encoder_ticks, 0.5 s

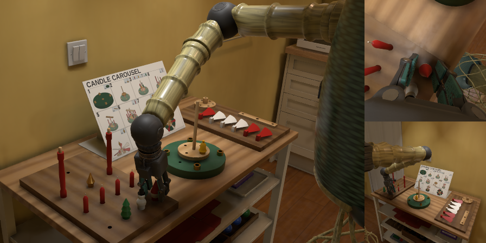R joints 84 22 62 105 75 77 -2, 606 -27 57, 0 -26 -97, -100 0 0, 44. Torso joints 837. Base. Camera 143 893 752, 36 -84 -41, -91 -41 6
3000,2297,2748,3243,2897,2928,2027,44,837,0,0,2048

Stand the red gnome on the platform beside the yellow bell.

2999,2297,2748,3242,2898,2927,2027,0,837,0,0,2048
